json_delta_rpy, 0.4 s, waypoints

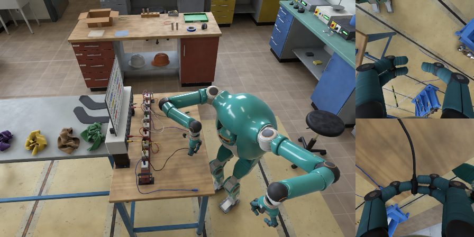R 362 -52 131, 1 2 -100, -91 -41 -2, 7, tips 0 -13 128, 12 12 129, -12 11 129. L 395 488 270, 0 0 -100, 2 100 0, 24, tips 0 21 129, 12 -20 130, -12 -20 130. Base. Camera 928 621 1300, -39 -59 -70, -83 56 -1

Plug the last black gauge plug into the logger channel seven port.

{"right": {"position": {"x": 13.6, "y": -33.4, "z": 50.0}, "rotation": {"roll": -0.2, "pitch": 0.3, "yaw": -28.2}, "grip": 0.00, "thumb": {"thumb_x": 0.0, "thumb_y": 16.7, "thumb_z": -10.6}, "index": {"index_x": 0.0, "index_y": -14.2, "index_z": -8.1}, "middle": {"middle_x": 0.0, "middle_y": -14.0, "middle_z": -8.0}}, "left": {"position": {"x": -0.1, "y": 0.3, "z": 0.0}, "rotation": {"roll": 0.0, "pitch": 0.0, "yaw": 0.1}, "thumb": {"thumb_x": 0.0, "thumb_y": 0.3, "thumb_z": 0.1}, "index": {"index_x": 0.0, "index_y": -1.1, "index_z": 0.0}, "middle": {"middle_x": 0.0, "middle_y": -0.1, "middle_z": -0.1}}, "base": {"forward": -0.1, "left": -0.4, "turn_left": 0.0}}
